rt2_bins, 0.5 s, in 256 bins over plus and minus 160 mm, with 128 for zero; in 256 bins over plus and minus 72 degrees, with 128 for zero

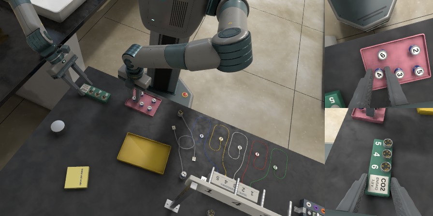R 457 -282 20, 9 60 -80, 99 -15 0, 51. L 442 -56 28, 0 0 -100, 27 96 0, 25. Base. Camera 981 108 874, -53 -3 -85, -24 96 12

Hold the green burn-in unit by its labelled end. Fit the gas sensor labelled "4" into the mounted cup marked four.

0 128 128 127 128 128 128 177 128 128 131 128 128 128 254 128 128 128
